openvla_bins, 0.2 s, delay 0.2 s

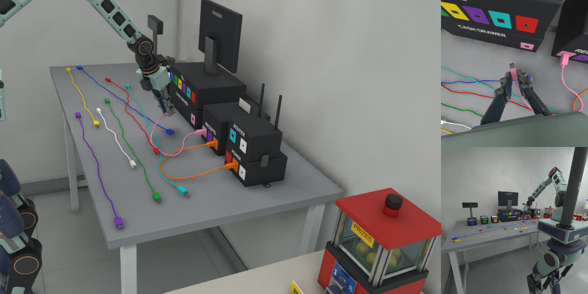R -195 -137 1575, 22 68 70, 79 30 -53, 15. Base. Camera 1547, 8 -89 -46

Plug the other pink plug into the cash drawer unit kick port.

129 128 126 128 153 142 0 128 128 128
